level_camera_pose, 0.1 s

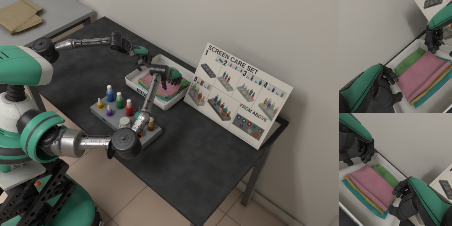R -1 1040 1097, -3 100 9, 51 -6 86, 29, tips 15 25 124, 21 69 126, 4 69 125, -13 70 122, -27 71 109. L -119 1042 1224, 10 99 -3, -80 6 -60, 29, tips 14 -25 124, 21 -69 125, 4 -69 125, -13 -69 122, -28 -71 109. Base. Camera 1124, 1 75 66, 100 -1 0
R500760524497600509551494586029t500500500i500500500m500500500r500500500l500500500 L470760556510599497420506440029t500500500i500500500m500500500r500500500l500500500 B500500500

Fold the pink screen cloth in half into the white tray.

R500759524497599510551493586029i500499500 L470759556511599497421507440029t500499500
